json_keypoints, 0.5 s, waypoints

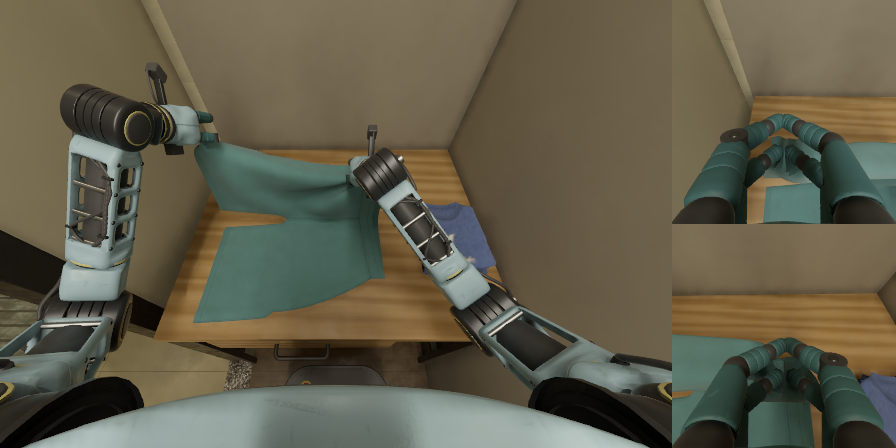R 586 -70 357, 76 0 -65, 0 -100 0, 0, tips 19 -3 130, 19 6 132, -19 9 128, -19 -7 128. L 591 291 470, 80 0 -59, 0 -100 0, 0, tips 19 3 131, 19 -6 132, -19 -8 128, -19 8 128. Base. Head 0 55. Camera 126 1 779, 57 0 -82, 0 -100 0
{"right": {"points": [495.0, -70.4, 435.0, 586.4, -60.2, 357.3, 586.4, -80.2, 357.3], "thumb": [18.6, -2.6, 130.4], "index": [18.6, 5.9, 132.4], "middle": [-18.6, 9.3, 128.2], "ring": [-18.6, -7.4, 128.3]}, "left": {"points": [494.8, 290.6, 541.5, 591.4, 280.5, 470.3, 591.4, 300.5, 470.3], "thumb": [18.9, 3.1, 130.6], "index": [18.6, -5.6, 132.1], "middle": [-18.6, -8.4, 128.3], "ring": [-18.6, 7.9, 128.1]}, "base": [0.0, 0.0, 0.000], "head": [0.000, 0.960]}

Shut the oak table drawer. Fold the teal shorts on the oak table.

{"right": {"points": [470.9, -70.2, 437.4, 564.5, -60.0, 362.4, 564.6, -80.0, 362.3], "thumb": [18.6, 27.7, 106.8], "index": [18.6, -39.9, 88.5], "middle": [-18.6, -28.2, 98.3], "ring": [-18.6, 29.1, 97.3]}, "left": {"points": [459.0, 291.5, 548.7, 556.6, 281.3, 478.9, 556.6, 301.3, 478.8], "thumb": [18.8, -28.1, 106.9], "index": [18.6, 39.1, 89.3], "middle": [-18.6, 29.1, 97.2], "ring": [-18.6, -28.9, 98.1]}, "base": [-0.1, 0.0, 0.000]}
